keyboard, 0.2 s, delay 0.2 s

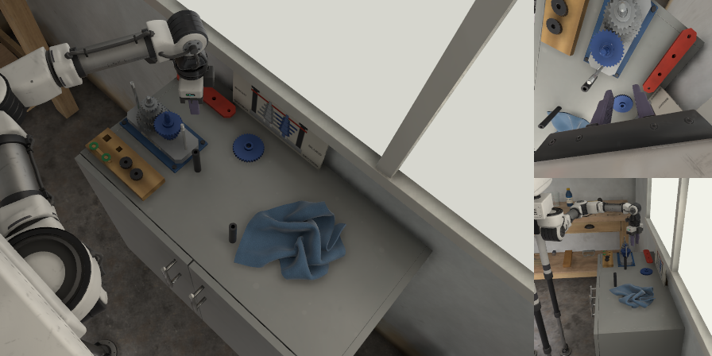R -96 923 637, 1 100 1, -1 -1 100, 34. Base. Camera 1081, 7 90 44, 100 -7 0

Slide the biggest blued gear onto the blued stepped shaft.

> d19 f8 s4 q8 z3
